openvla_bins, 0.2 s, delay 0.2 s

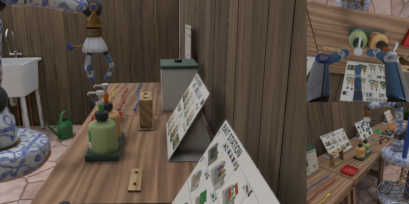R -213 -95 1233, 2 96 27, 39 -25 89, 50, tips 0 -33 146, 28 17 146, -28 16 147. Base. Camera 549, -2 -96 -26

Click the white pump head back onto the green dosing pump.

113 125 122 128 128 128 89 128 128 128 128 128 128 128 128 128 128 128 128
